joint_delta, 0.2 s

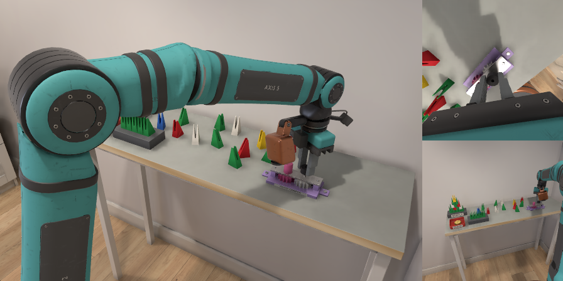R joints 4 8 98 0 74 -169, 732 -50 63, 0 0 -100, -26 -97 0, 25. Camera 83 -456 587, 54 66 -52, 77 -63 -1

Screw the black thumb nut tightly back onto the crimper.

R500502507500491500488
